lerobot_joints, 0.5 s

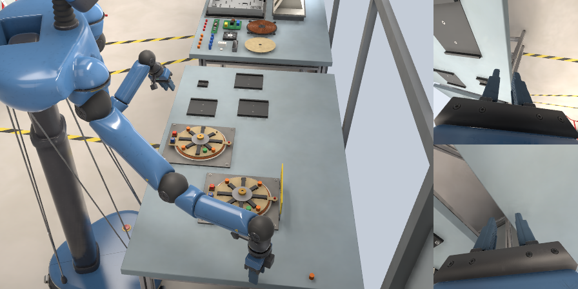R joints 47 51 49 0 -100 -5, 506 -673 903, 0 0 -100, 67 74 0, 38. L joints 30 -8 140 0 -104 28, 387 391 935, 42 24 -88, -79 56 -22, 26. Torso joints 643. Base. Camera 195 -1483 2174, 17 74 -65, 98 -22 0
{"right_j1.pos": 47.0, "right_j2.pos": 51.3, "right_j3.pos": 48.6, "right_j4.pos": 0.1, "right_j5.pos": -99.9, "right_j6.pos": -4.9, "right_grip.pos": 41, "left_j1.pos": 29.8, "left_j2.pos": -7.7, "left_j3.pos": 140.4, "left_j4.pos": 0.1, "left_j5.pos": -104.1, "left_j6.pos": 27.8, "left_grip.pos": 28, "t1.pos": 642.7, "forward.pos": 0.0, "left.pos": 0.0, "turn_left.pos": 0.0}

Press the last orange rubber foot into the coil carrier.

{"right_j1.pos": 46.9, "right_j2.pos": 51.1, "right_j3.pos": 49.1, "right_j4.pos": 0.0, "right_j5.pos": -100.2, "right_j6.pos": -4.9, "right_grip.pos": 41, "left_j1.pos": 30.0, "left_j2.pos": -7.6, "left_j3.pos": 140.2, "left_j4.pos": 0.2, "left_j5.pos": -104.0, "left_j6.pos": 27.7, "left_grip.pos": 28, "t1.pos": 642.7, "forward.pos": -0.6, "left.pos": -100.6, "turn_left.pos": 8.2}
